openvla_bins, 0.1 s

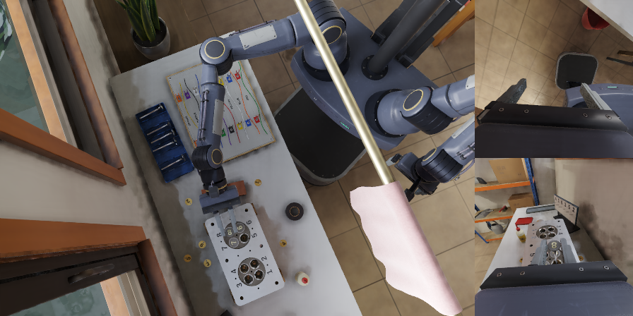R -25 210 1140, 27 95 18, -96 28 -6, 26. L 495 58 1160, 0 19 98, -72 -68 13, 110. Base. Camera 1365, 0 -19 -98

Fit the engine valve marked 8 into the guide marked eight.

128 128 130 128 128 128 1 128 128 128 128 128 128 255 128 128 128
